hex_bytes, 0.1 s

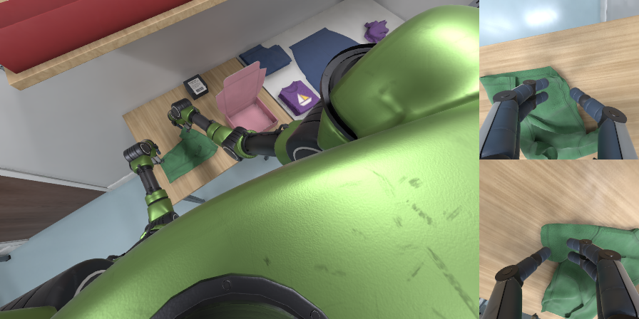R -330 851 478, 0 100 1, 96 0 -29, 24, tips 0 -21 146, 12 20 147, -12 20 147. L -451 854 297, 0 100 -1, -34 1 94, 32, tips 0 25 145, 12 -24 147, -12 -24 147. Base. Camera 1709, 0 95 31, 100 0 0

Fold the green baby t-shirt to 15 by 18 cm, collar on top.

7FC7F984F7E67F17EECF38008008008008008008008008008037F9854800800800BF4800800800800800800800800800800800800
